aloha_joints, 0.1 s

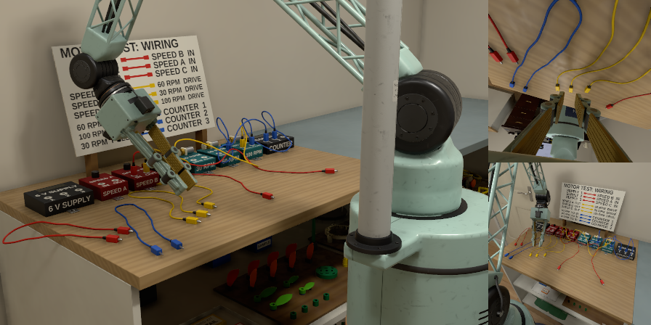R joints -20 44 107 2 73 0, 512 188 79, -65 -21 -73, 32 -95 -1, 30. Torso joints 47. Camera -522 988 489, 69 -67 -27, -70 -71 -2
[-0.353, 0.762, 1.870, 0.029, 1.265, 0.007, 0.17, 0.047]

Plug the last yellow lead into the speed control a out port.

[-0.360, 0.864, 1.802, 0.016, 1.399, -0.003, 0.17, 0.047]
